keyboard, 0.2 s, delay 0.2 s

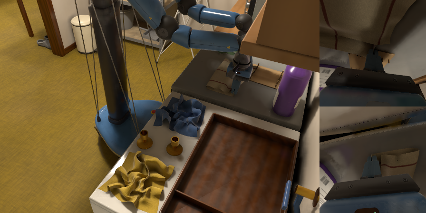R 332 730 918, 0 100 0, -89 0 46, 2. L 444 731 1108, 29 95 -15, 46 0 89, 2. Base. Camera 1610, 0 67 74, 100 0 0

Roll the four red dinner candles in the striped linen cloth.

R> a2 r3 w1 L> a1 r5 k1 l1
